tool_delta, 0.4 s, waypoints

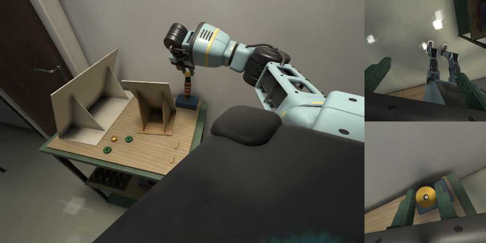R 29 347 675, 24 85 47, 89 0 -46, 32. L -312 168 -112, 0 100 0, 70 0 72, 110. Base. Head -46 46. Camera 557, 0 71 70, 100 0 0

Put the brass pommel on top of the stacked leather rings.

R495500508500500500495 L500500500500500500500 B500500500 E501500
